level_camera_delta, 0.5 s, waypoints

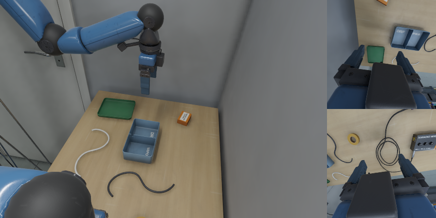R -95 445 86, 0 100 0, -19 0 -98, 94. L -22 445 623, 0 100 0, -19 0 -98, 94. Camera 626, 4 67 74, 100 -7 0

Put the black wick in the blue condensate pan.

R500500500 L453546323500461500442
